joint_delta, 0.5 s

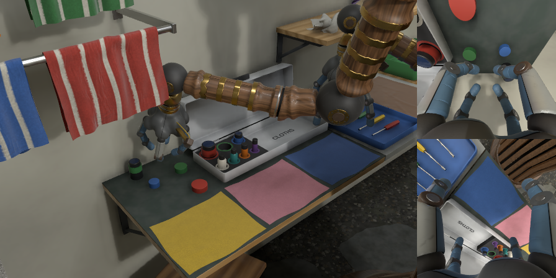R joints -20 -9 -8 124 -1 -115 -63, 402 -65 950, 0 0 -100, 0 100 0, 195, tips 0 -110 179, 109 0 179, 0 109 179, -109 0 179. L joints -32 18 68 93 -3 -83 -83, 668 438 888, 37 -1 -93, -65 71 -27, 50, tips 0 35 179, 36 0 179, 0 -35 178, -36 0 179. Torso joints 566. Base. Camera -261 929 1541, 70 -50 -52, -60 -80 -5

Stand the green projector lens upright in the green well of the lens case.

R500499500500500500500500 L652596463375442549403500t500500499i500500500m500500500r500500500
